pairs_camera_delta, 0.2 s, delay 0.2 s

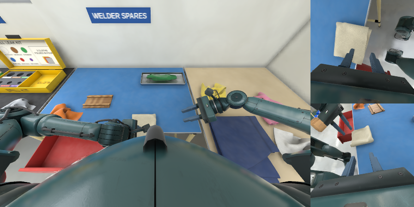R 144 57 499, -82 34 45, 1 -79 61, 41. L -81 146 494, 21 28 94, 0 96 -28, 47. Base. Head 0 52. Camera 1336, 0 -62 -78

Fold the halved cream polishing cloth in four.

L: position x=+4 y=+16 z=+22 rotation rx=+5.1 ry=-0.1 rz=+0.0 | base forward=+0 left=+0 turn_left=+0.0
